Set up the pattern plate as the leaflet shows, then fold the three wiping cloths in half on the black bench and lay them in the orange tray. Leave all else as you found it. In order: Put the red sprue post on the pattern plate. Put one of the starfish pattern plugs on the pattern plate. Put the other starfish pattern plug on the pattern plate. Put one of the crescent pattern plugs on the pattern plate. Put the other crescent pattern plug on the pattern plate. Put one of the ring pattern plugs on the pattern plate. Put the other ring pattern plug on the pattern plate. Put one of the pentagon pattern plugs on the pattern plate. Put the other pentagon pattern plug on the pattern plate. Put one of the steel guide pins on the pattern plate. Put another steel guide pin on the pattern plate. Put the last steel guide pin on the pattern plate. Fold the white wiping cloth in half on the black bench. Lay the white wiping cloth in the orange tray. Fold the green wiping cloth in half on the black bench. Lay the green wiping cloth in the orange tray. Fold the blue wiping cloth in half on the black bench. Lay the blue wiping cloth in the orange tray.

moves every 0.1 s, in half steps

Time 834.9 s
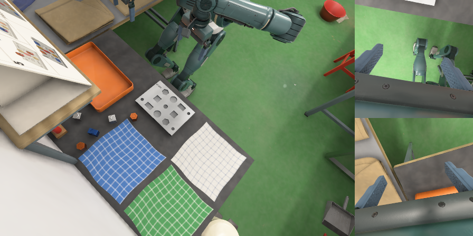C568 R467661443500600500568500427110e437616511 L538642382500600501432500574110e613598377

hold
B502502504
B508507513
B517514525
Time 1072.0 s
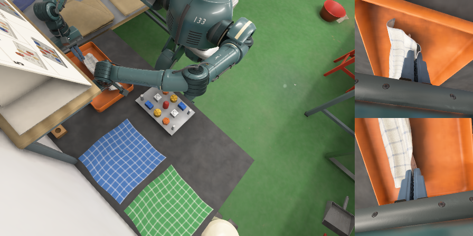C568 R422687389530594482429510430003e423632473 L453688359482593531429510430003e537622332

R485522486502500496500 L486522484502500496500
R486520488502500496500 L486518484
R486518488 L487518486501500498500
R488518489503500499500 L487518486502500496500
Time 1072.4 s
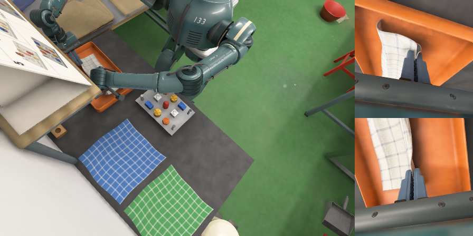C568 R419691386532593484429512430003e422634468 L450692355484593533429513430003e533627335

R488516489 L489516487
R491512491 L492510489
R494506495 L496508495500500500500
R496502498501500498500
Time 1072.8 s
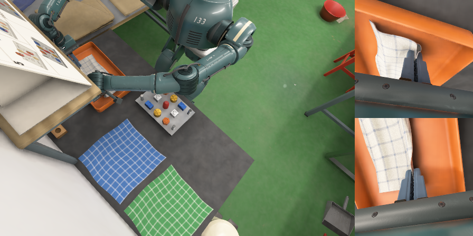C568 R418694385533593485430513430003e422635465 L448694354485593533429514431003e531630337

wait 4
L501500498
hold
L501500498
hold
hold
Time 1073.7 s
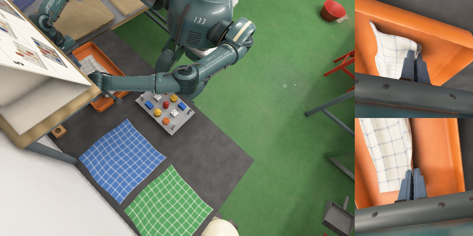C568 R418694385534593485430514430003e422635464 L448694354485593533429513430003e531630337

R498502499502500501510 L499500497501500498510
R495502497502500501513 L497500494501500498513
R496500495 L495500497
R497498494500500500507 L496500498500500500510
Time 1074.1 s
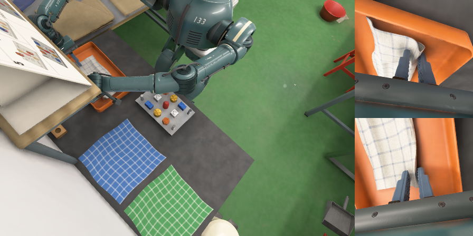C568 R417694384533593486430514430020e422635463 L447694353486593534430514430020e530631338

R497498494 L496500498
R496500495500500500506 L496500495500500500506
R495500497 L496500495
R496500495500500500507 L496500495500500500507
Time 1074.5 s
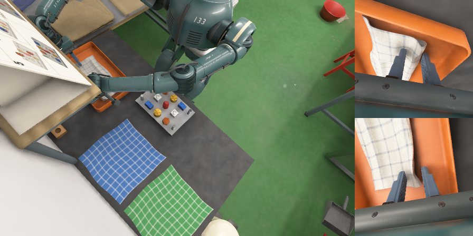C568 R416694383533593486430514430033e422635462 L446694352486593534430514430033e529631339

R496500495 L496500495
R496500495 L495500497
L496498498
hold
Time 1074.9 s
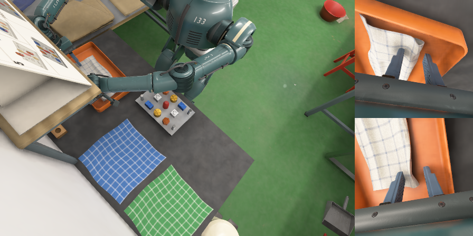C568 R415694382533593486430514430036e422635461 L446694351486593534430514430036e528632341

hold
hold
hold
R500494500497500501500 L500494500499500502500
R500486500496500503500 L500486500498500504500
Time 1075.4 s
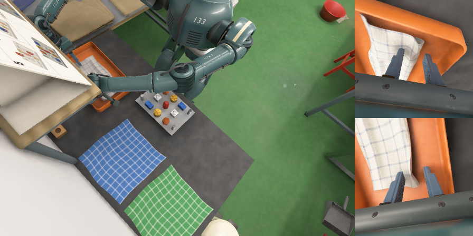C568 R415693382533593485430513430036e422635461 L446693351485593533429513430036e528631340

R501474503495500504500 L502474501495500504500
R503462504495500506500e502478521 L505462503495500506500
R511454505494500508500 L514454503494500508500e526452475
R522452509494502508504 L527454505492502507504
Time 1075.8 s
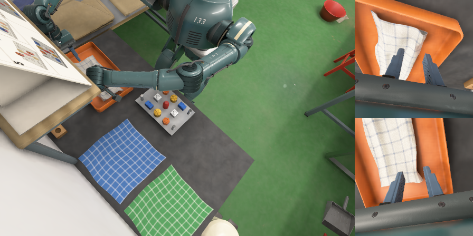C568 R417684383528594480429506430036e422631465 L448685351480594529429506430036e533624336

R542458515495502504500 L544458507
R559466517496502503500 L561466509498502504500
R567470519496502503500 L571470512498502504500
R569470520496502503500 L572472513496502503500
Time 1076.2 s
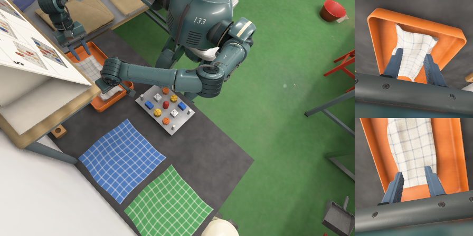C568 R430677387524594477427502431040e423629474 L462677353477594526428502431040e546613328

R564472520497502501500 L568472512497504501500
R557474516497502501500 L560476511499504502500
R543482513 L544484507499502502500
R526490507500500500500 L527490505
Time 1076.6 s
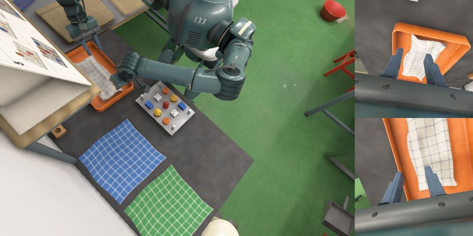C568 R441672391523594475426500432040e425628479 L473672355476594525427500432040e558607323

R512496504 L512496502
hold
R500500500
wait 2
B500502500
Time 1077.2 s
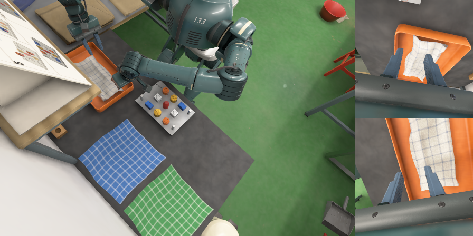C568 R442671391523594475426500432040e425628479 L474672355477594525427500432040e559607322

B501506500
B501510500
B501514501
B501518501
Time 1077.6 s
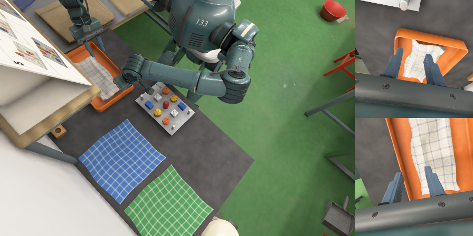C568 R445672388523594475427500432040e428628477 L477672353477594525427500432040e562607320

B502522501
B503525501
B503528501
B503530501
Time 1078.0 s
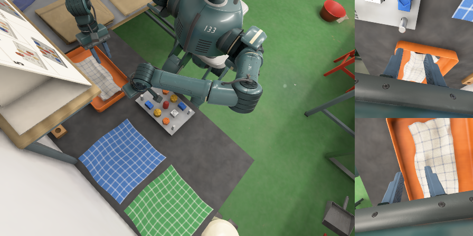C568 R453672380523594475427500432040e435628468 L485672345477594525427500432040e570607312

B503532501
B503534501
B503536501
B503537502
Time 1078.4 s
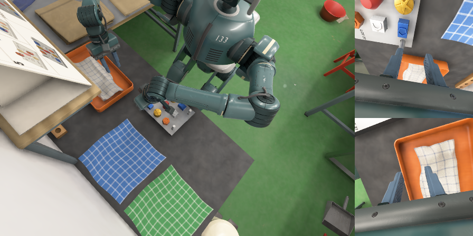C568 R464672369523594475427500432040e446628458 L496672334477594525427500432040e582607302

B503537502
B503537501
B503536501
B504536501
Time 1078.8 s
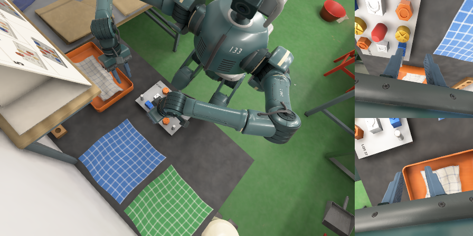C568 R476671358523594475427500431040e458628446 L509672322476594525427500431040e594607290

B504535501
L500500500 B503533501
B502530501
B502527501
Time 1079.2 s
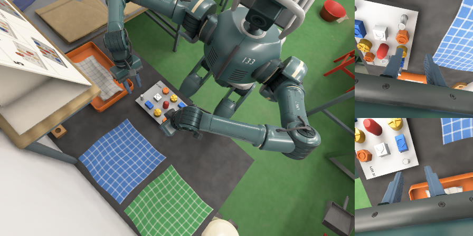C568 R487671347523594475428500431040e469628435 L520672312476594525428500431040e605607280

B502525501
B502522501
B502518501
B502514501
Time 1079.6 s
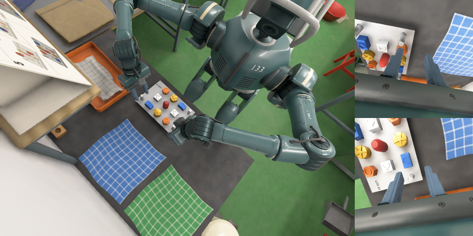C568 R495671340523594476428500431040e476628428 L528672305476594525428500431040e613607273

B501510500
B500507500
hold
hold
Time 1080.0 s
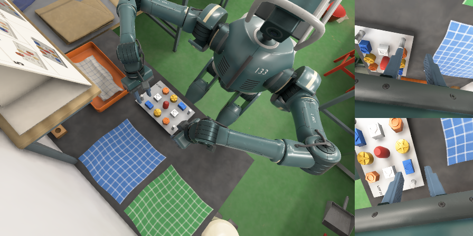C568 R497671337523594476428500431040e478628425 L530672302476594525428500431040e616607271

hold
hold
hold
R506500488 L506500488
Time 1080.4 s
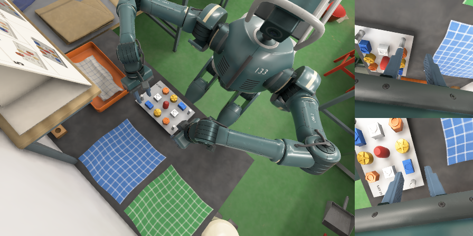C568 R497671338524594476428500431040e478628426 L530672302476594525428500431040e615607271

R514500469 L513500471
R525502443 L526502446
R532502424 L536504426
R539502412 L542504414
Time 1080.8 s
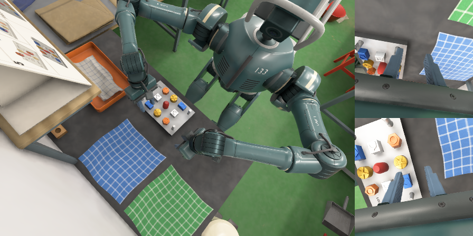C568 R502672326524594476428500431040e476627413 L535672291476594525428500431040e622609268

R540504408500498500500 L543504412500498500500
R540504408e509486404 L543502412
R540502408 L543502412
R539504412 L541506416e531512491
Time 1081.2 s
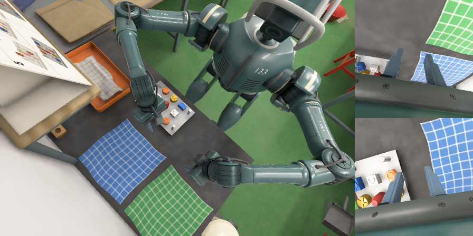C568 R510672308524594476429501430040e478624391 L543673274476594525429500430040e633613264

R536510417 L538510418e523510494
R533514427 L533514427
R531518435 L534520434
R528524440 L531522440
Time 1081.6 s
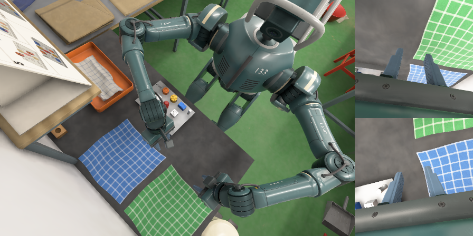C568 R519675289524594476429501430040e484625374 L552676255476594525429500430040e638617262

R528526442 L528524442
R525526443 L526526446
R524526445 L526526446
R525524448 L526526446
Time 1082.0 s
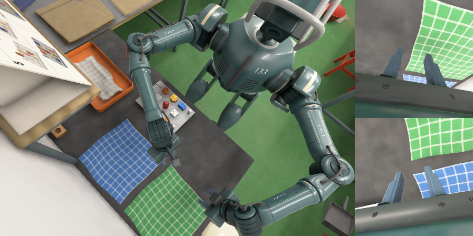C568 R524681276524594476429500430040e491628362 L558682242476594525429500430040e639621261

R525522452 L524524449
R519516463 L518518464
R512512477 L511510479
L505504489
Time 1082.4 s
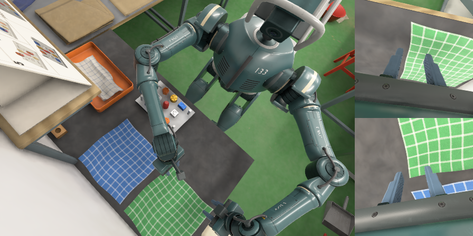C568 R529685268524594476429500430040e497631354 L562686234475594525429500430040e639625261

R501500498
hold
hold
R498500499
hold
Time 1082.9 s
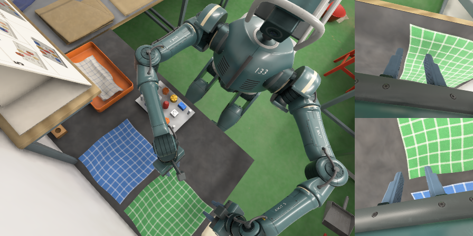C568 R529685268524594476429500430040e498631354 L562686233476594524429500430040e639625261

L499500502
hold
hold
hold
R501506498 L496506498
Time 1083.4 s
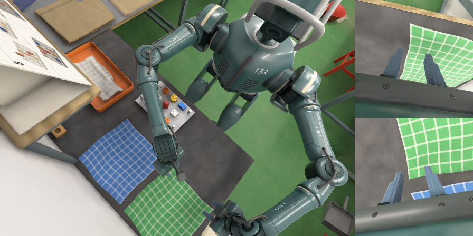C568 R529685267524594476429500430040e498631354 L562686234476594524429500430040e639625261

R501514494 L496512495
R499524488 L492524494
R497532485 L489532490
R497532487 L489532490
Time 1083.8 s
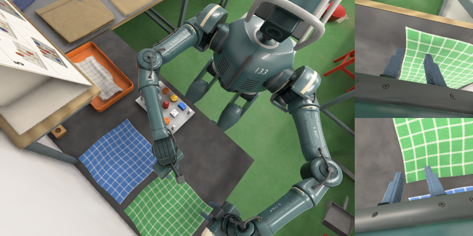C568 R529690265524594476429500430040e500634352 L561691232476594524429500430040e636628261

R498528490 L491526491
R499520493 L496520495
R501516498 L499516497
R500512500 L501512498
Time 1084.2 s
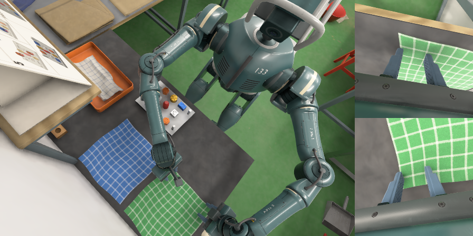C568 R528695264524594476429500430040e501637351 L560695231476594524429500430040e633630261

R500510500 L500510500
R500506500 L500506500
R500504500 L500504500
hold
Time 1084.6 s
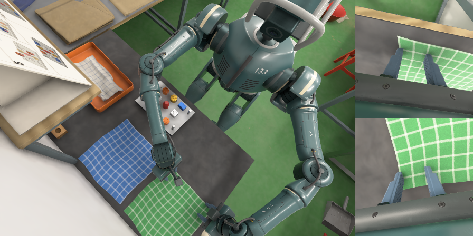C568 R528696264524594476429500430040e501637351 L560697231475594524429499430040e633631261

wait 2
L500502500
L500504500
L500506500
hold
L500504500501500498500
hold
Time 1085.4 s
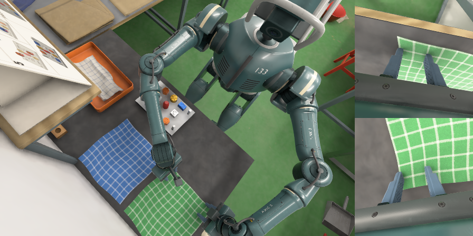C568 R528696264524594476429500430040e501637351 L560697231476594525429500430040e633631261

hold
R500506500500500500495 L500504500500500500495
hold
hold
hold
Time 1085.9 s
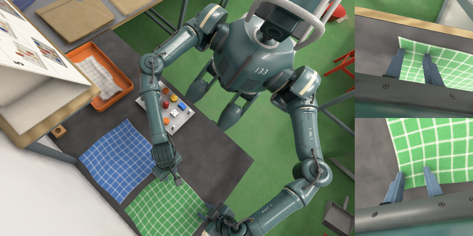C568 R528696264524594476429500430036e501637351 L560697231476594525429500430035e633631261

R498506499500500500496 L498504499500500500496
hold
hold
R500506500502500501496 L498504499500500500496
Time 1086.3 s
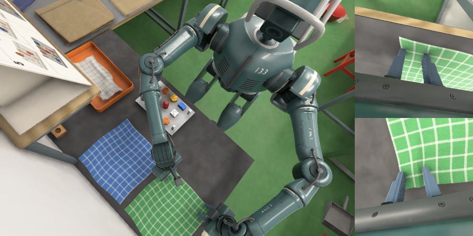C568 R528696264524594475429500430032e501637351 L560697231476594525429500430031e633631261

hold
R498506499500500500500
R498506499500500500495 L500504500500498500496
hold
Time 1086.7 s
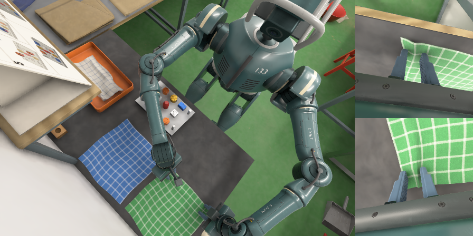C568 R528696264524594476429500430024e501637350 L560697231476594525429500430024e633631261

hold
R500506500500500500496 L498504499500502500496
hold
hold
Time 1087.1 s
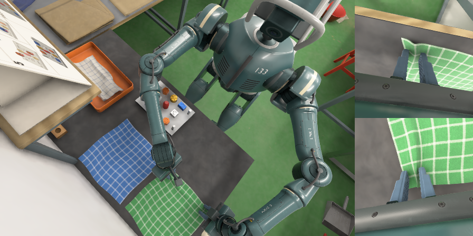C568 R528696264524594476429500430020e501637350 L560697231476594525429500430020e632631261

R500506500500500500495 L499504497500498500495
hold
L500504500
hold
